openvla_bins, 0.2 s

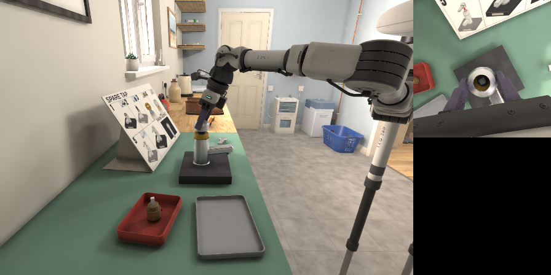R -17 -48 744, -37 84 40, 27 -32 91, 53. Camera 383, 1 -94 -34

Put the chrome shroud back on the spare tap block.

128 132 129 128 128 128 100
